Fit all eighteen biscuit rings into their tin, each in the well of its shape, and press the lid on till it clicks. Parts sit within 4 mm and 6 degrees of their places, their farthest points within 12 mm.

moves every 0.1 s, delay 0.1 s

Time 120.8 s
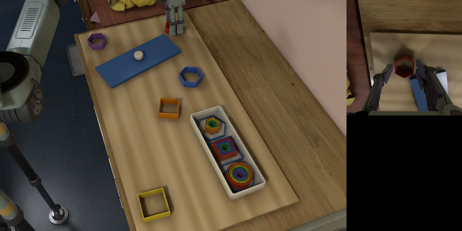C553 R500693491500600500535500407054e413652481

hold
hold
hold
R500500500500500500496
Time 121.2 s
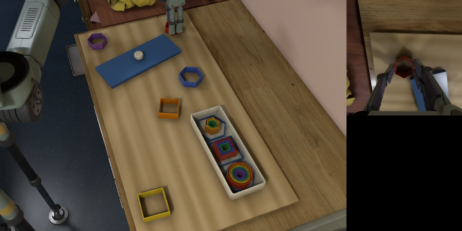C553 R500693491500600500535500406046e413652481

hold
hold
R500489499
R501479498
R502473492
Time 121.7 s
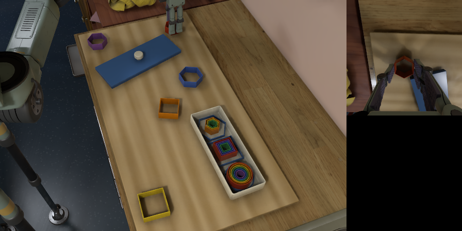C553 R500690491500600500535500407046e414650480

R504475484
R508482468
R512490455
R514497449
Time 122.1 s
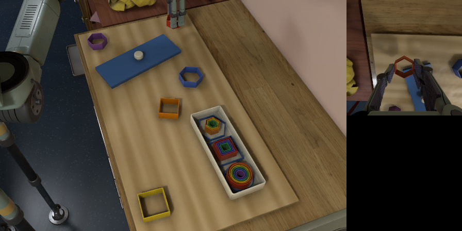C553 R503681481500600500535500407046e417645478

R514500448
R513500448
R513500448
R514500450
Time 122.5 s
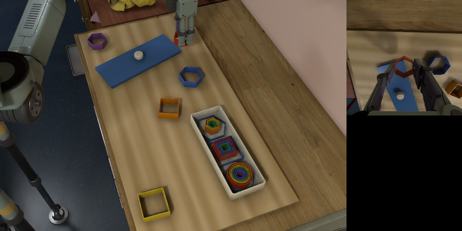C553 R509680458500600501536500407046e425642475

R514500450e525498491
R513501450
R513501450
R513500450
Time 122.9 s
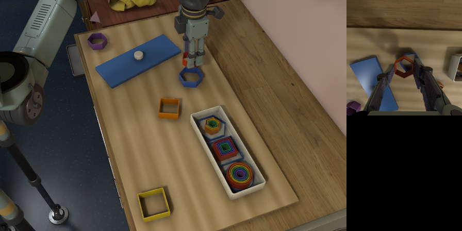C553 R514681438500600500536500407046e433641471

R513500449
R514500448
R514501450
R513501450
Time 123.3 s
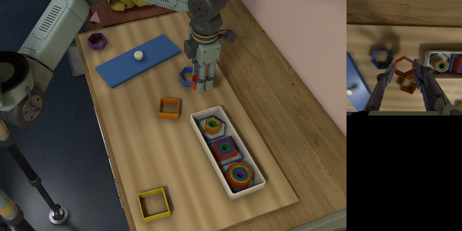C553 R520681416500600500536500407046e446638463

R512500451500499500500
R511502458
R509504468
R505505483
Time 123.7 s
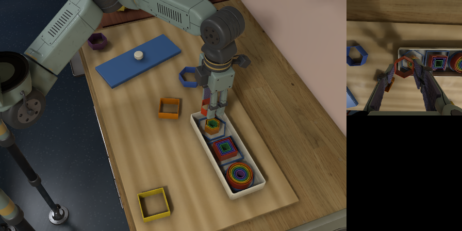C553 R526682393499600501536501407046e460635450

R502504492
R500504498
R500504500
R500503500
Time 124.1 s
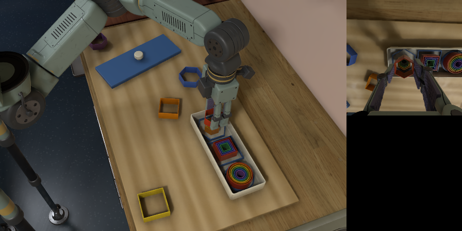C553 R527683390500600500536500407046e461636450

R500502500
hold
hold
hold
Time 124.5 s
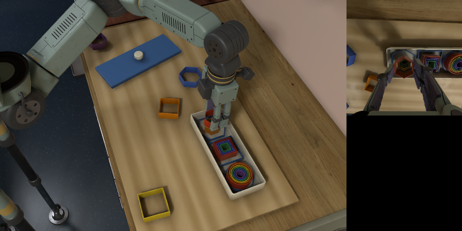C553 R527684390500600500536500407046e461636450

R500502500
R500504500500501500500
R500506500
R500509500
R500513500
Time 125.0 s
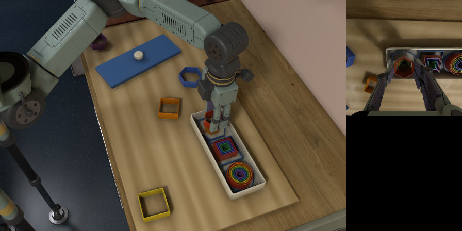C553 R527686390500600500535500407046e461637450

R500514501
R500510501
R500507500500500500510
R500504500500500500504
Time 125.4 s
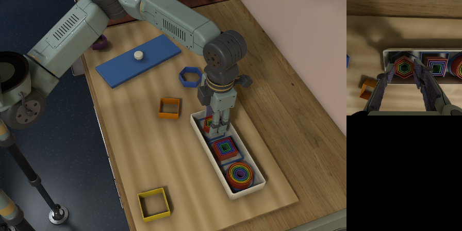C553 R527691390500600500536500407046e461639451

hold
hold
hold
hold
R500491500
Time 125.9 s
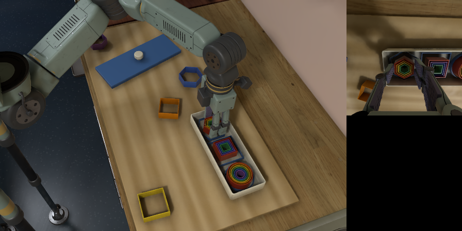C553 R527692390500600500536500407050e461639451

R499482501
R493483506500501500500
R486490513500502500521
R475494524500502500500
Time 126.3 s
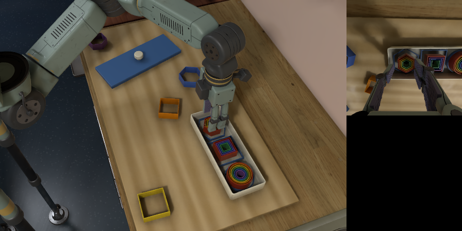C553 R525686392500600500535500406050e460637452

R465495534500502500500e464502531
R461497538500503500500
R461499538
R461500538500502501500
